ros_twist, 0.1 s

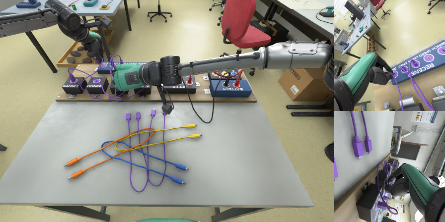R 580 148 58, 76 33 -56, -37 93 5, 0, tips 15 37 124, 16 55 126, 7 43 66, -9 40 58, -21 40 53. L 717 270 63, 0 1 -100, -100 -8 0, 0, tips 14 -41 123, 17 -52 125, 6 -45 63, -10 -43 56, -22 -42 51. Base. Head 0 40. Camera 162 0 401, 64 0 -77, 0 -100 0

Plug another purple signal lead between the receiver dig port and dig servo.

right_twist: {linear: {x: -0.001, y: 0.000, z: 0.070}, angular: {x: 0.00, y: 0.00, z: 0.00}}
right_gripper: {position: 0.000}
right_thumb: {thumb_x: 0.000, thumb_y: 0.000, thumb_z: 0.000}
right_index: {index_x: 0.000, index_y: 0.000, index_z: 0.000}
right_middle: {middle_x: 0.000, middle_y: 0.000, middle_z: 0.000}
right_ring: {ring_x: 0.000, ring_y: 0.000, ring_z: 0.000}
right_little: {little_x: 0.000, little_y: 0.000, little_z: 0.000}
left_twist: {linear: {x: 0.001, y: 0.001, z: 0.062}, angular: {x: 0.00, y: 0.00, z: 0.00}}
left_gripper: {position: 0.000}
left_thumb: {thumb_x: 0.000, thumb_y: 0.000, thumb_z: 0.000}
left_index: {index_x: 0.000, index_y: 0.000, index_z: 0.000}
left_middle: {middle_x: 0.000, middle_y: 0.000, middle_z: 0.000}
left_ring: {ring_x: 0.000, ring_y: 0.000, ring_z: 0.000}
left_little: {little_x: 0.000, little_y: 0.000, little_z: 0.000}
cmd_vel: {linear: {x: 0.000, y: 0.000}, angular: {z: 0.00}}
head: {pan: 0.00, tilt: 0.00}
